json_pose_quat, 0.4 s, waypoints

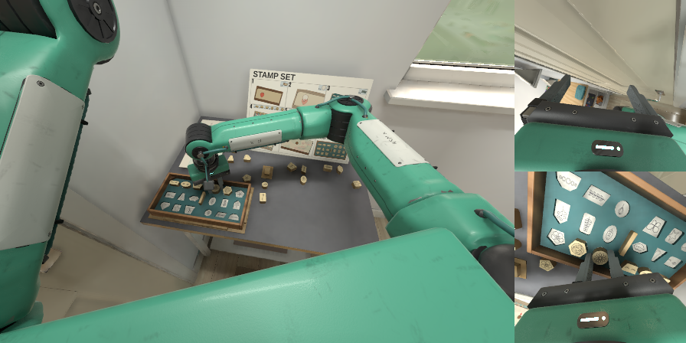R 489 51 35, 0 1 -100, -21 98 1, 28. L 238 296 767, -38 76 -52, 68 -15 -72, 110. Base. Head -12 52. Camera 128 -16 559, 60 -13 -79, -21 -98 0
{"right": {"position": [0.489, 0.051, 0.035], "rotation": [0.002, 0.106, -0.994, -0.003], "gripper": 0.028}, "left": {"position": [0.238, 0.296, 0.767], "rotation": [0.487, -0.759, -0.432, -0.023], "gripper": 0.110}, "base": [0.000, 0.000, 0.000], "head": [-0.215, 0.908]}

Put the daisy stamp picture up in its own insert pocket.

{"right": {"gripper": 0.043}}
